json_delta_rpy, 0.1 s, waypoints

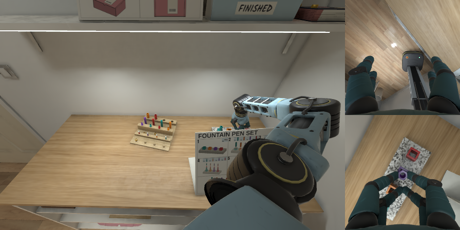R 211 -750 91, -10 -32 -94, -96 29 0, 10, tips 19 -13 130, 19 14 131, -19 6 130, -19 -5 130. L 509 214 386, 0 0 -100, 0 -100 0, 112, tips 19 66 131, 19 -66 131, -19 -66 131, -19 66 131. Base. Head -46 41. Camera 111 -62 682, 52 -54 -66, -72 -70 0

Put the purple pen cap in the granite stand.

{"right": {"position": {"x": 0.8, "y": -0.2, "z": -10.7}, "rotation": {"roll": 0.0, "pitch": -0.1, "yaw": 0.6}, "grip": 0.00, "thumb": {"thumb_x": 0.0, "thumb_y": 11.3, "thumb_z": -4.4}, "index": {"index_x": 0.0, "index_y": -18.4, "index_z": -7.8}, "middle": {"middle_x": 0.0, "middle_y": -16.8, "middle_z": -9.0}, "ring": {"ring_x": 0.0, "ring_y": 17.3, "ring_z": -9.3}}, "left": {"position": {"x": -0.5, "y": -0.4, "z": 0.3}, "rotation": {"roll": -0.1, "pitch": -0.1, "yaw": 0.0}}, "base": {"forward": 0.3, "left": 0.4, "turn_left": 0.0}, "head": {"pan": 1.0, "tilt": -0.1}}
